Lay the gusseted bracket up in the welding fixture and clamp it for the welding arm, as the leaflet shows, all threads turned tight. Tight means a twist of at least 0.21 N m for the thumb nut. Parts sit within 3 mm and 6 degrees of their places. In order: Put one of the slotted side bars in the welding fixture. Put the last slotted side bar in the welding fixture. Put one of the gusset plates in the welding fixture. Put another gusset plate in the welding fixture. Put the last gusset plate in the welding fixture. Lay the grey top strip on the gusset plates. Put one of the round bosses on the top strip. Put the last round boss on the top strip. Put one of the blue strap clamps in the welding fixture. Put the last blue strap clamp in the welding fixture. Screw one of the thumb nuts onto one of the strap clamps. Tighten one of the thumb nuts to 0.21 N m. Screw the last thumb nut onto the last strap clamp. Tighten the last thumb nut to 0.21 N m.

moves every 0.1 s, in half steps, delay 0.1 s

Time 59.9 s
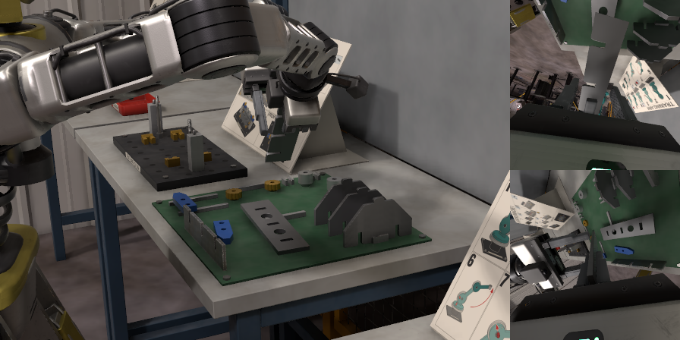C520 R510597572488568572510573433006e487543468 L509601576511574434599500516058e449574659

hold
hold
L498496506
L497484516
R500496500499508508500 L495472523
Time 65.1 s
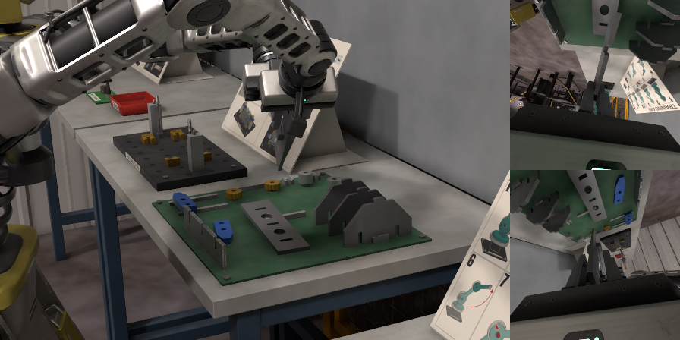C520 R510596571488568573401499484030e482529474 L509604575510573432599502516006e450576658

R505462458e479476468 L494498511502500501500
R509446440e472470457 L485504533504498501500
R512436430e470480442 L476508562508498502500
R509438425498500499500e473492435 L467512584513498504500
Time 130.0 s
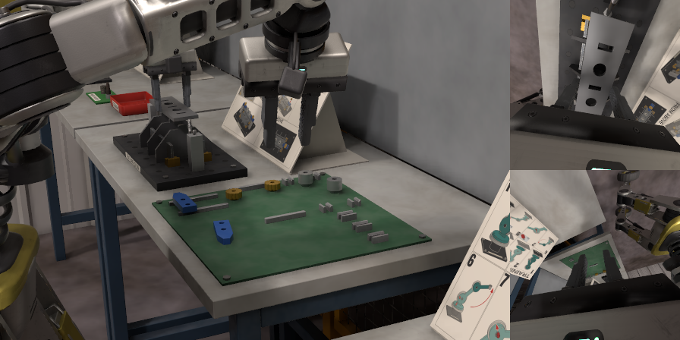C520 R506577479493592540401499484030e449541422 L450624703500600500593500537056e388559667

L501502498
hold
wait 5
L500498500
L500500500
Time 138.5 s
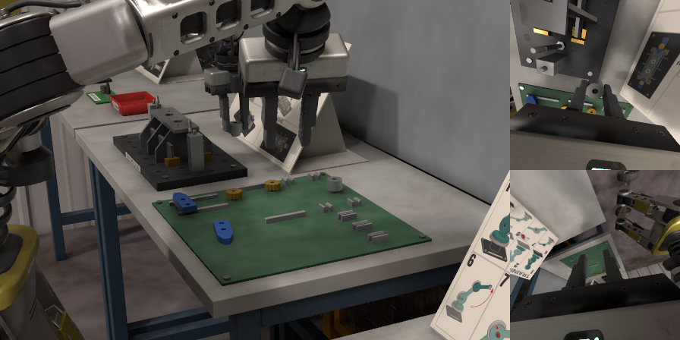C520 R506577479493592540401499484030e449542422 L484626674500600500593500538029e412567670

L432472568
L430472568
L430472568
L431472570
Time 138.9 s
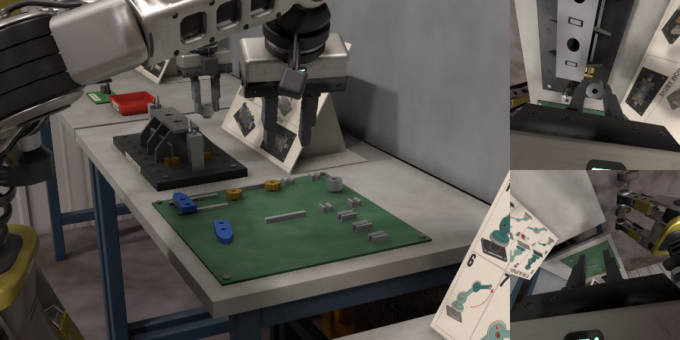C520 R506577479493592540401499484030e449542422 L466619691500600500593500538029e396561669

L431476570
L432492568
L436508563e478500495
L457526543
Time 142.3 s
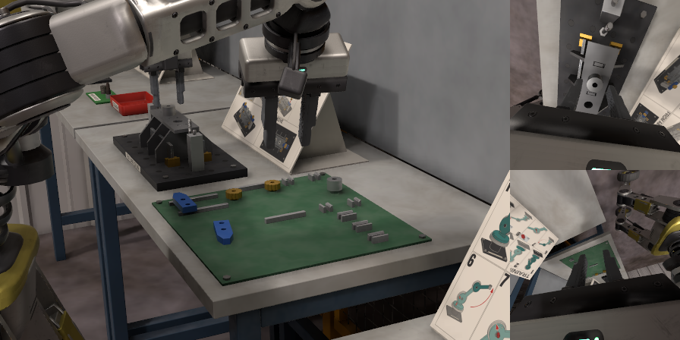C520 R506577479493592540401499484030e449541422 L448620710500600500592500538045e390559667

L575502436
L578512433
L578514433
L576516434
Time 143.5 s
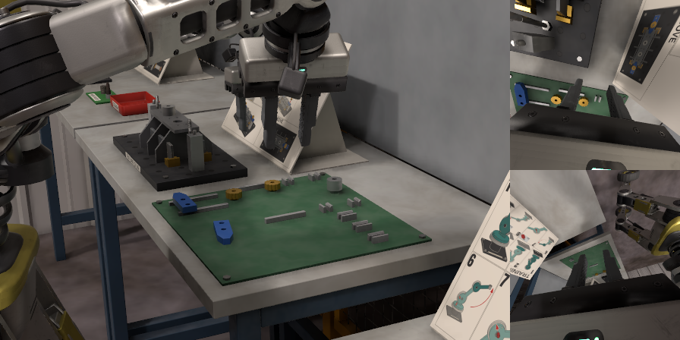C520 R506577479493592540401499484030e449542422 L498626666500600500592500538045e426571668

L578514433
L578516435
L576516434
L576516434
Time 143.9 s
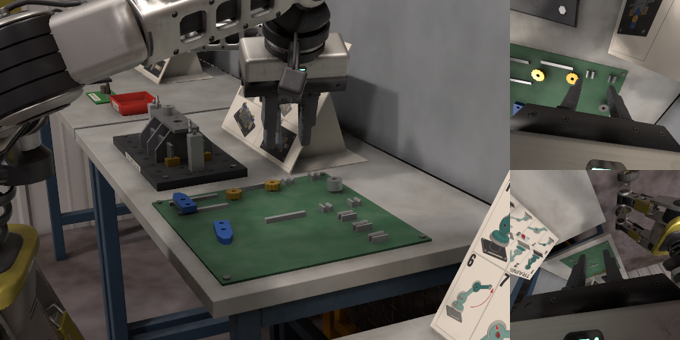C520 R506577479493592540401499484030e449541422 L516629651500600500593500538045e445575661

L576516434
L564522445
L541530465
L520528483
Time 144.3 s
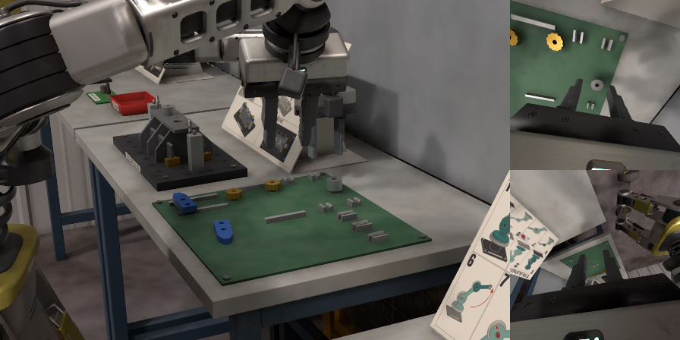C520 R506577479493592540401499484030e449541422 L533634636499600500593501538045e462579647

L508520494
L503510499
L500504500
hold
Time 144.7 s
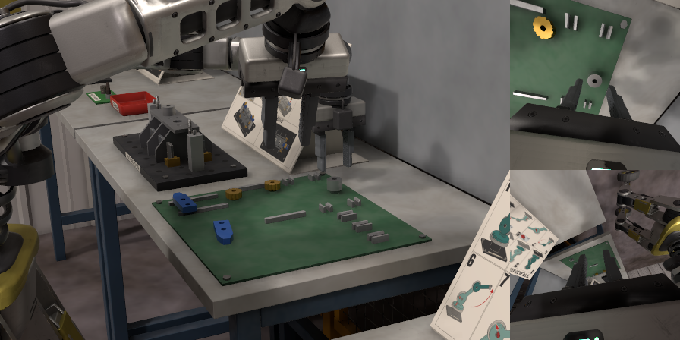C520 R506577479493592540401499484030e449541422 L534638635500600500593500538045e463580646

hold
hold
hold
L500516500
L500532500
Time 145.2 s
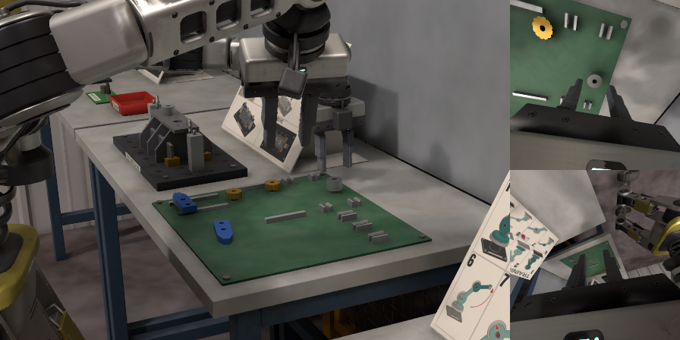C520 R506577479493592540401499484030e449541422 L534638635500600500593500538045e463580646

L498538499
L500534500
L500524500
L500514500
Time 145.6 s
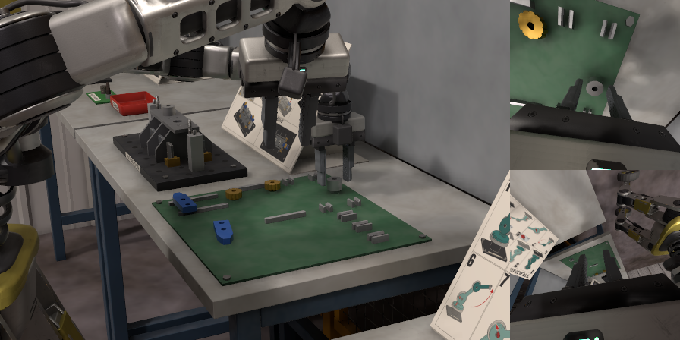C520 R506577479493592540401499484030e449541422 L534646635500600500593500538045e463583645

L500506500
hold
hold
L500500500500500500460
L500500500500500500460
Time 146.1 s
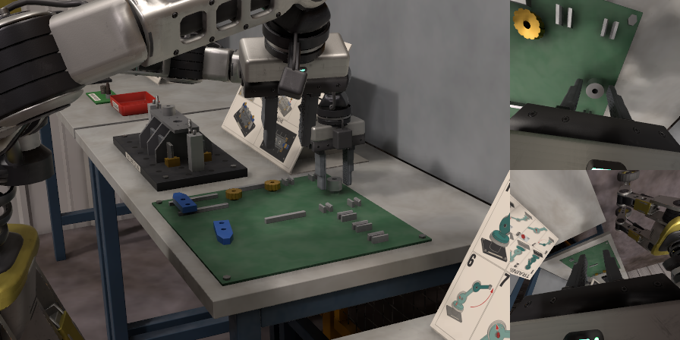C520 R506577479493592540401499484030e449541422 L534647635500600500593500538045e463583644

L500500500500500500466
hold
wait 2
L499478502
L494454506
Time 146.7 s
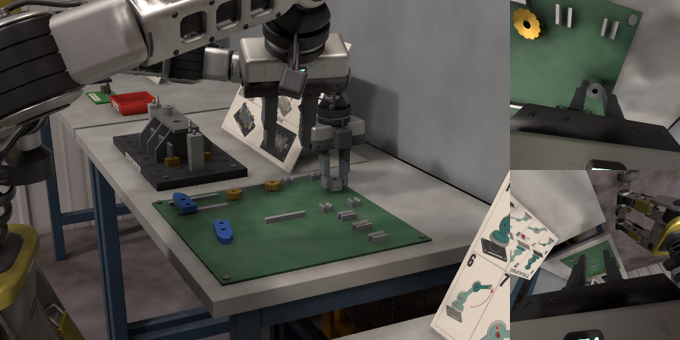C520 R506577479493592540401499484030e449541422 L534647635500600500593500538028e463583644

L470446522
L443450541
L428460555
L422470559
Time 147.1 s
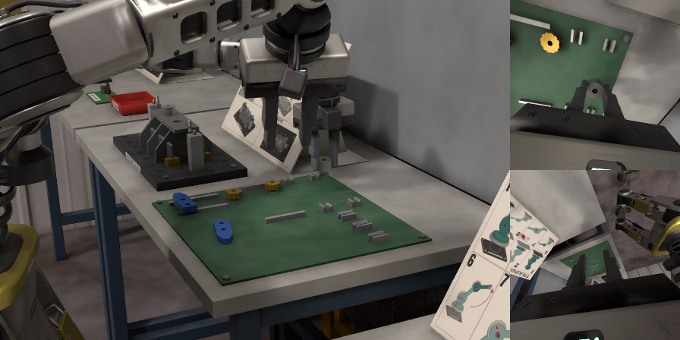C520 R506577479493592540401499484030e449542422 L528637640500600500593500538028e457579652

L420476559
L418476560
L418476560
L420476560
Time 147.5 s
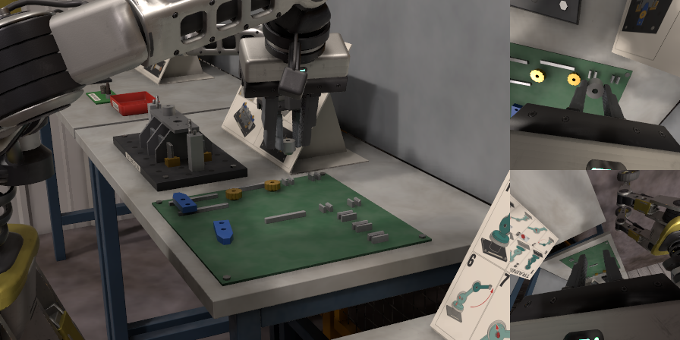C520 R506577479493591540401499484030e449542422 L510631653500600500593499538028e439575664

L420476559
L420474559
L420474559
L420476559
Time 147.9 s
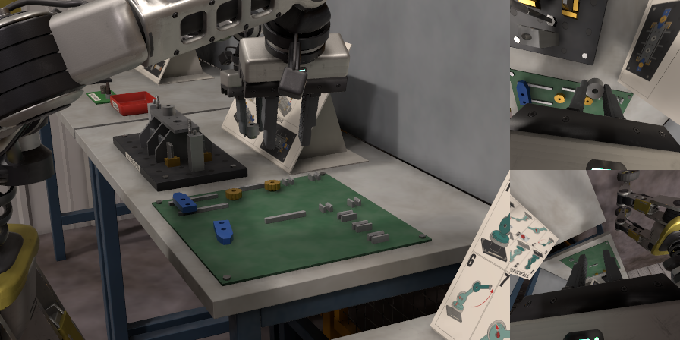C520 R506577479493592540401499484030e449542422 L490625668500600500593500538028e415568670

L420476560
L420476560
L420476559
L420476559e436482490
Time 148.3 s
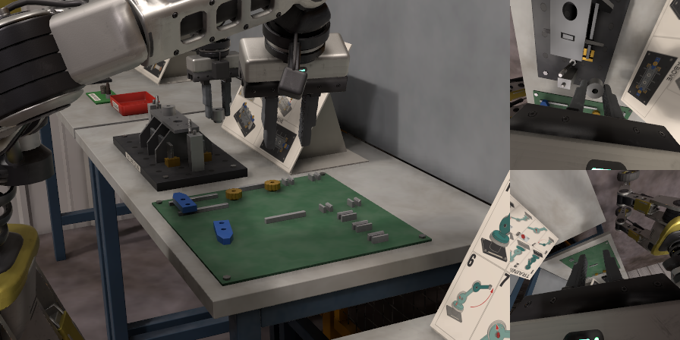C520 R506577479493592540401499484030e449542422 L472619681500600500593500538028e399562670

L420484559
L425496556
L447514540
L472528521
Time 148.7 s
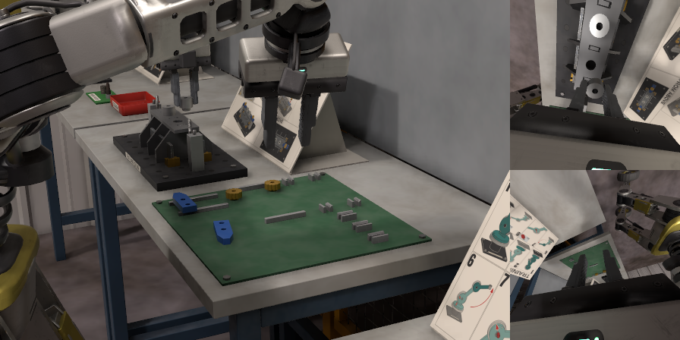C520 R506577479493592540401499484030e449542422 L455617694500600500592500538028e388559667

L489526509
L497516503
hold
hold
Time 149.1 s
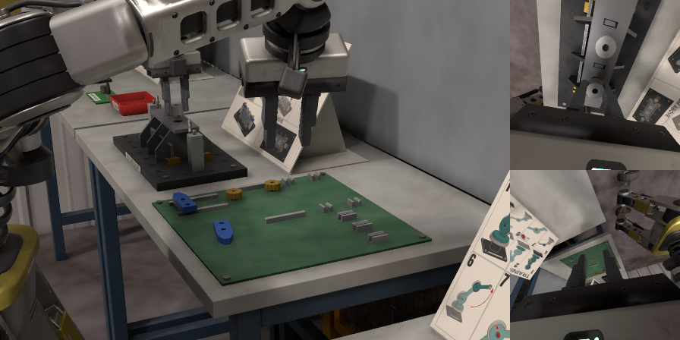C520 R506577479493592540401499484030e449542422 L453622695500600500593500538028e387558667

L501500498
hold
hold
hold
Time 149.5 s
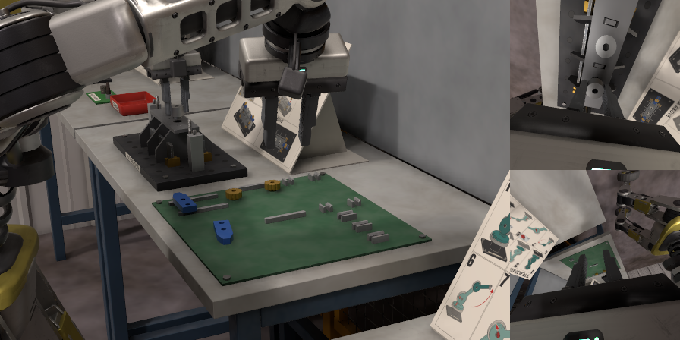C520 R506577479493592540401499484030e449542422 L453622695500600500593500538028e387558667

hold
L500500500
L500502500
L500506500
L502508501
L502508501
L500508500
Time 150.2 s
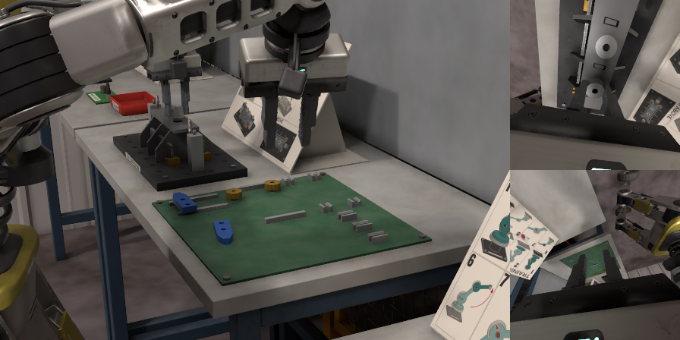C520 R506577479493592540401499484030e449542422 L453624695500600500593500538028e388558667

L498510499
L500510500
L500506500
hold
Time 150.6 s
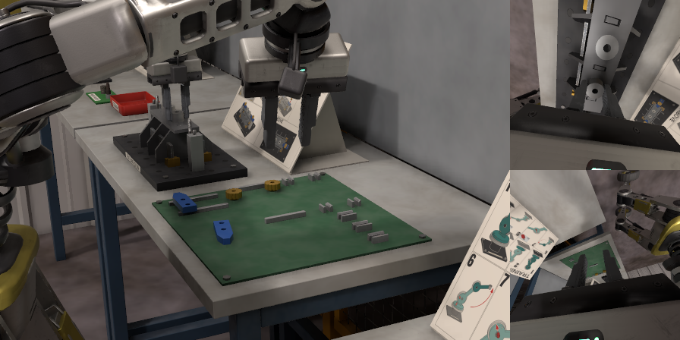C520 R506577479493592540401499484030e449542422 L453626695500600500593500538028e388558667

hold
L500502500500500500515
hold
hold
hold
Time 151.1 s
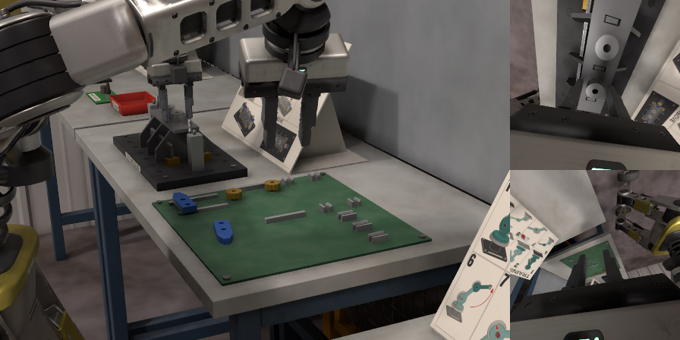C520 R506577479493592540401499484030e449542422 L453626695500600500593500538043e388558667

L500488500
L500464500
L501446484
L505442453e485500495
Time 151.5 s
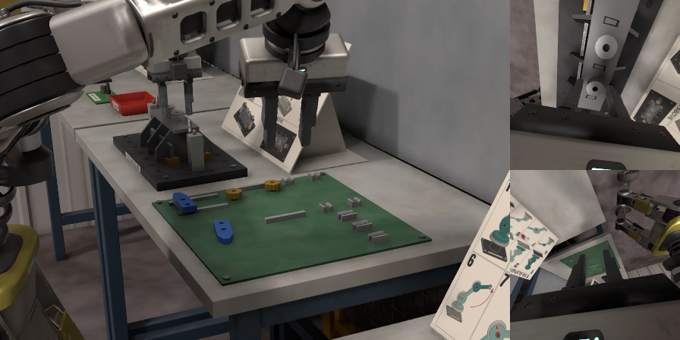C520 R506577479493592540401499484030e449542422 L453622695500600500593500538043e388558667

L507456425e485502495
L509484406e485500495
L510506398
L512518397
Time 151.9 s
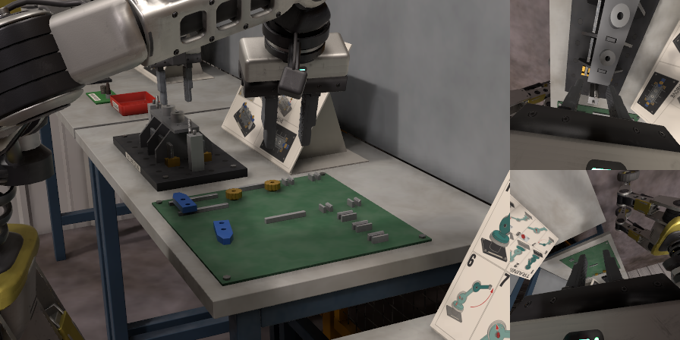C520 R506577479493592540401499484030e449541422 L455614677500600501593499538043e384558665

L510522396
L511522394
L511522394
L512522397
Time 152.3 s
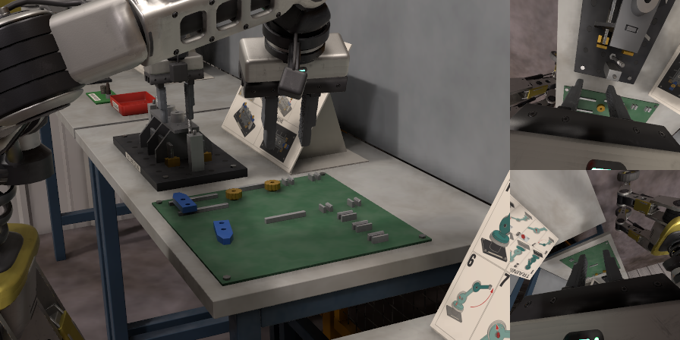C520 R506577479493592540401499484030e449541421 L457618657500600501592500538043e386558666

L511526399
L510532398
L509542406
L508556415
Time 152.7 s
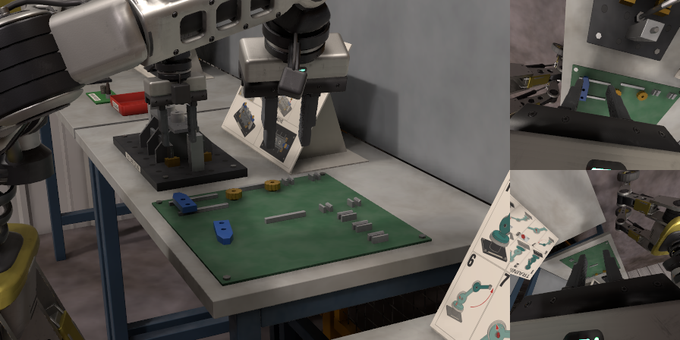C520 R506577479493592540401499484030e449541422 L460625631500600501593500538043e401563670

L506560435498500499500
L503556463
L500542485
L501526496
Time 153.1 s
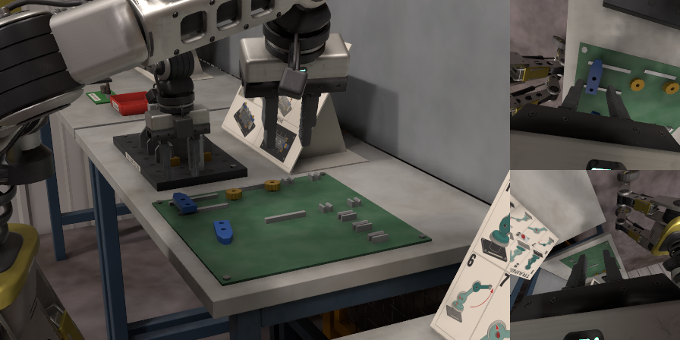C520 R506577479493592540401499484030e449541421 L461638620500600500593500538043e412569670

L502512501
hold
hold
hold
L500500500
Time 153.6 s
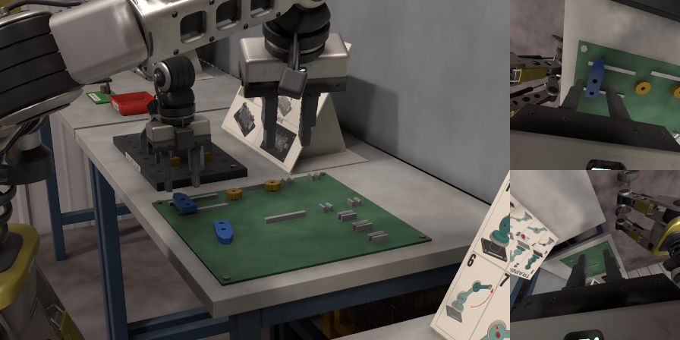C520 R506577479493592540401499484030e449541421 L461640619500600500593500538043e412569670

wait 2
L500512500
L500526500
L500530500
L500526500
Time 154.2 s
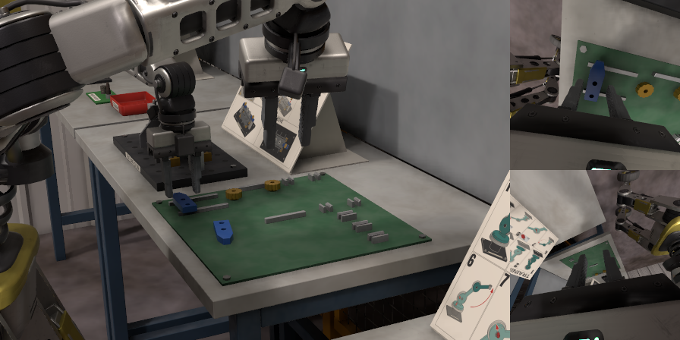C520 R506577479493592540401499484030e449541421 L461644620500600500593500538043e413570670

L500518500
L500512500
hold
hold
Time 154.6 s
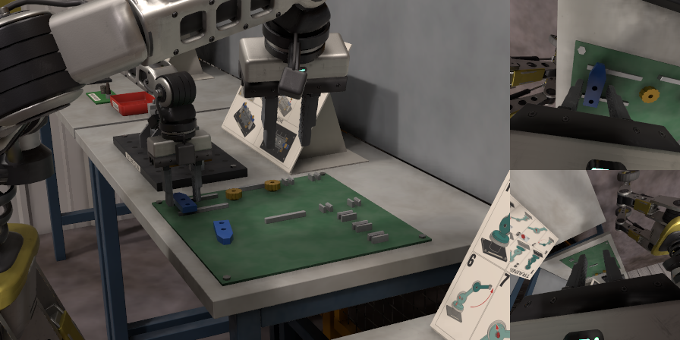C520 R506577479493592540401499484030e449541421 L461647620500600500593500538043e414572670

hold
L500500500500500500460
L500500500500500500460
L500500500500500500468
hold
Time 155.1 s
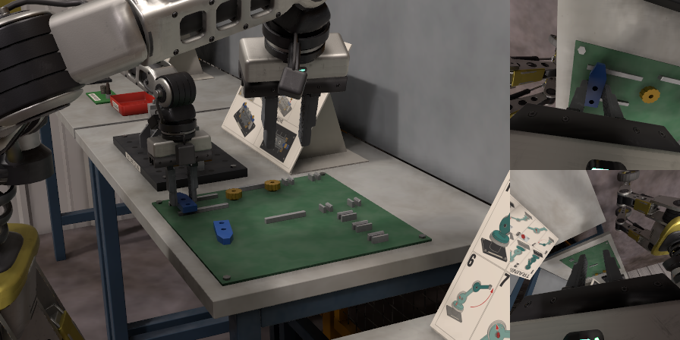C520 R506577479493592540401499484030e449541421 L461647620500600500593500538028e414572670

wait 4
L499476502
L500450506
L501432530
L501426557
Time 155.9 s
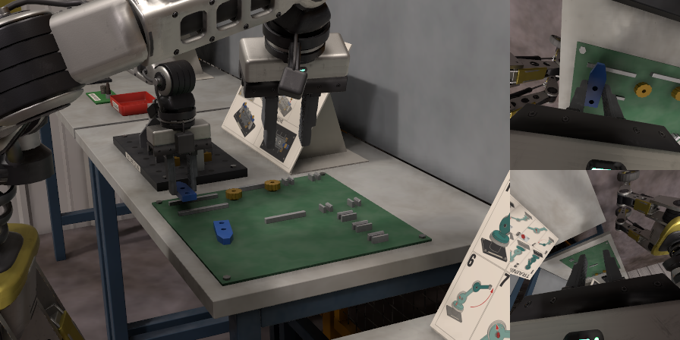C520 R506577479493592540401499484030e449541421 L461638622500600500593500538028e409567670

L500432578e432464497
L500444590e433474491
L501452595e442480490
L501454597e455484490
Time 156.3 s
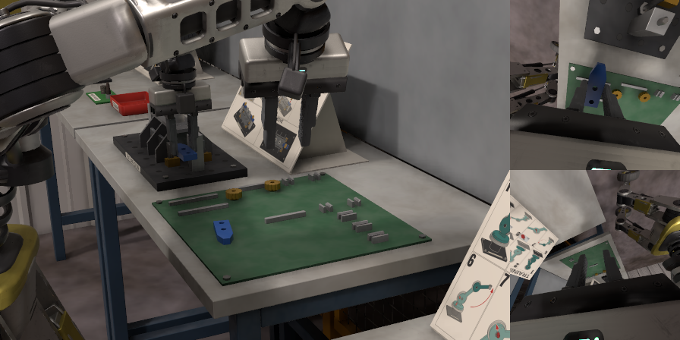C520 R506577479493592540401499484030e449542422 L461625641500600499593500538028e395561669

L502452597e467490492
L502454597
L502460599
L501468595
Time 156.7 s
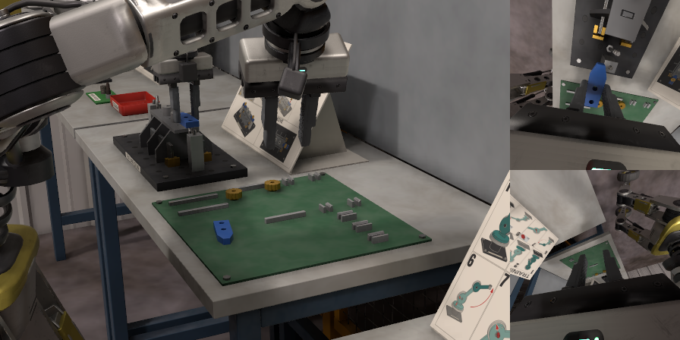C520 R506577479493592540401499484030e449542422 L462615663500600499593500538028e389559667

L499496569
L499522542
L500524519
L503514505
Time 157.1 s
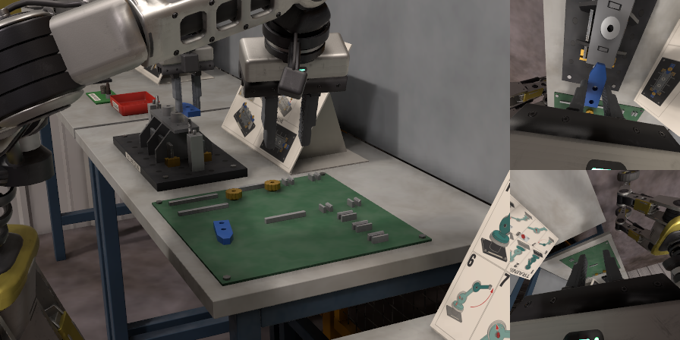C520 R506577479493592540401499484030e449542422 L461616674500600500593500538028e389559667

L501506498
L501502498
hold
hold
hold
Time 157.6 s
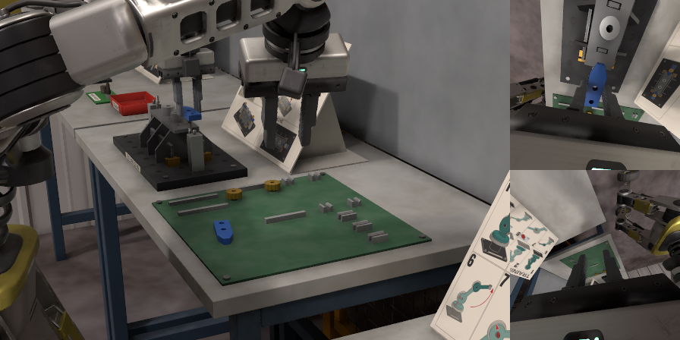C520 R506577479493592540401499484030e449542422 L462618674500600500593500538028e390559667

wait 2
L500500500
L500502500
L500504500
L500508500
L500510500
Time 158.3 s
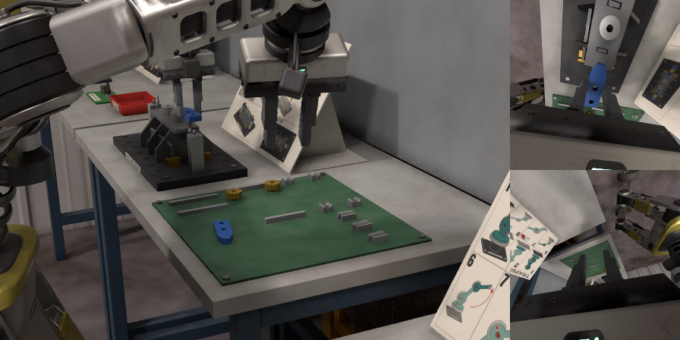C520 R506577479493592540401499484030e449542422 L462619674500600500593500538028e390559667

L500508500
L501508498
L501508498
L500508500
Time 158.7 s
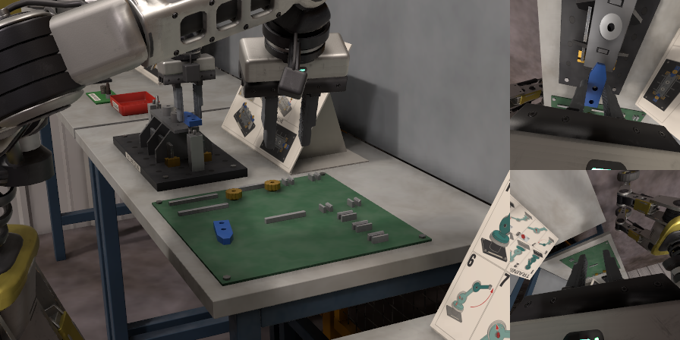C520 R506577479493592540401499484030e449542422 L462621674500600500593500538028e390559668

L500508500
L500510500
L500510500
L500508500
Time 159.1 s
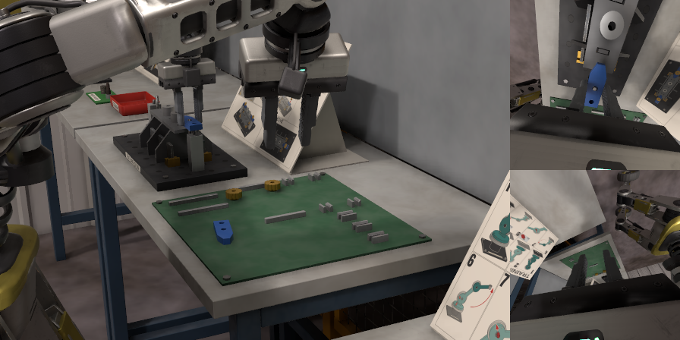C520 R506577479493592540401499484030e449542422 L462623674500600500593500538028e390559668

L498508499
L500508500
L500508500
L500506500
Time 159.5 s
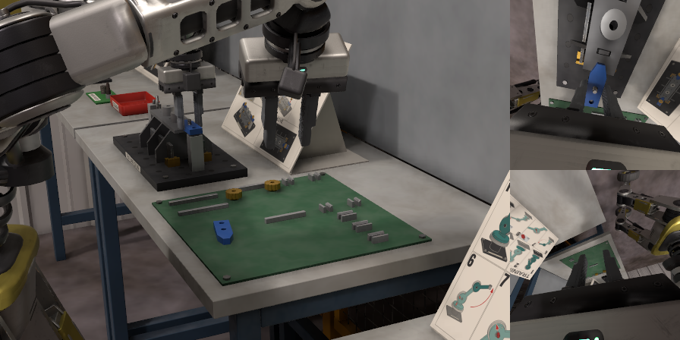C520 R506577479493592540401499484030e449542422 L462626674500600500593500538028e391559668

hold
hold
L500502500500500500515
hold
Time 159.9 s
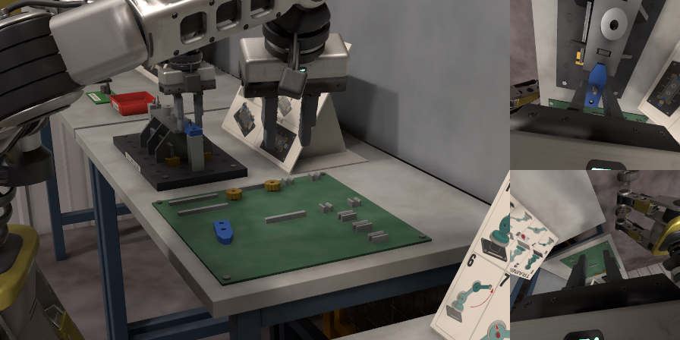C520 R506577479493592540401499484030e449542422 L462626674500600500593500538042e391559668

hold
hold
L501488498
L501466496
L505458477500502500500
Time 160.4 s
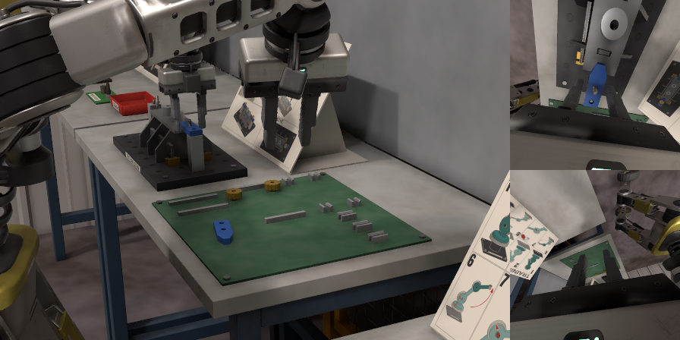C520 R506577479493592540401499484030e449542422 L462624674500600500593500538043e390559668

L512466443500504500500e510510503
L518484418500506500500
L522506406500508500500
L521520402499508502500
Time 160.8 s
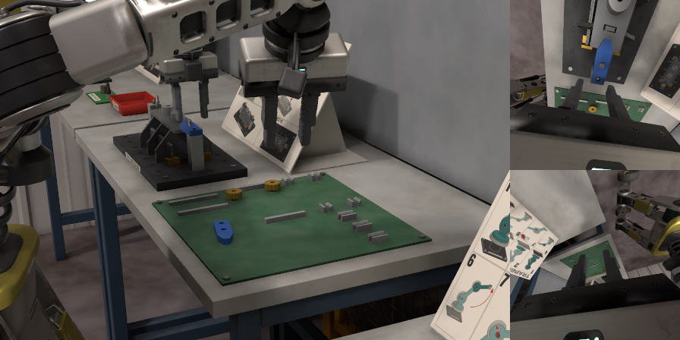C520 R506577479493592540401499484030e449542422 L464618663501600500594499535043e392560668

L521524402500508500500
L520524404498508499500
L522524404498508499500
L523524402500508500500
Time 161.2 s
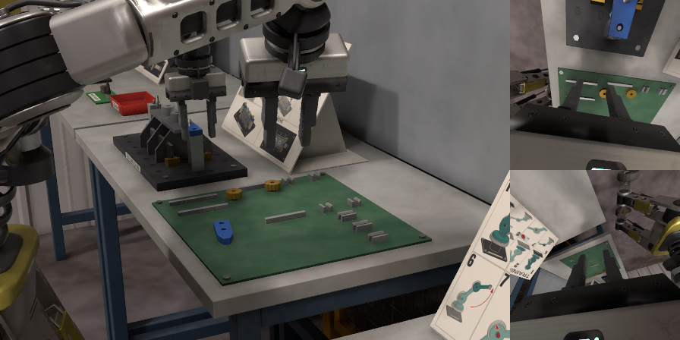C520 R506577479493592540401499484030e449542422 L469624638500600500596500529043e407565670

L521524402500508500500
L520522404498506499500
L520522404498506499500e595532478
L521524402500508500500
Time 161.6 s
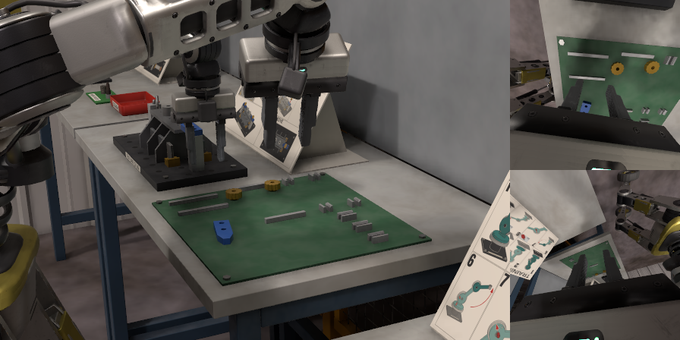C520 R506577479493592540401499484030e449542422 L474629617500600500597500524043e427574668

L522524404500508500500
L522526406498508499500
L522526406498508499500
L517528421500506500500
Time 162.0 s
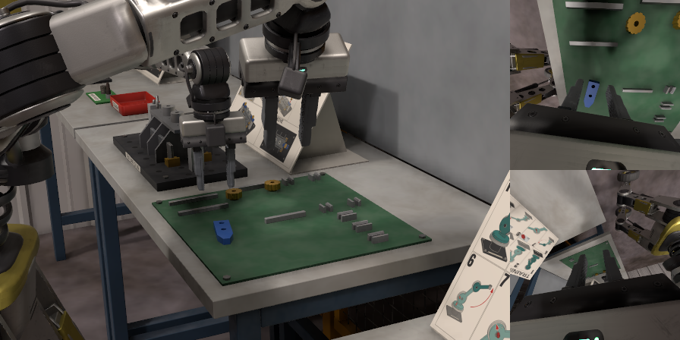C520 R506577479493592540401499484030e449541422 L479634598500600500598500518043e443580661

L510532449
L505530477
L502520492498502499500
L501510498
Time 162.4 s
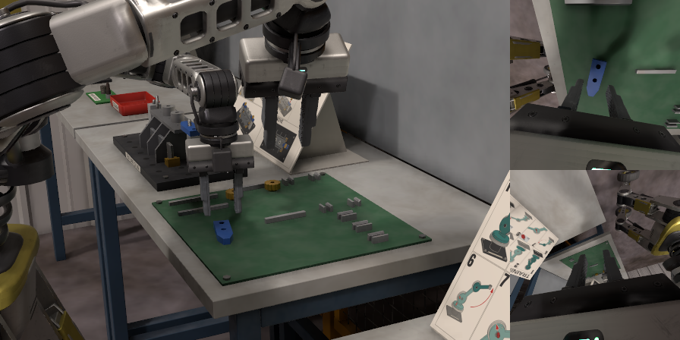C520 R506577479493592540401499484030e449541422 L481641586500600500599500516043e454587652

hold
hold
hold
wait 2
L500512500
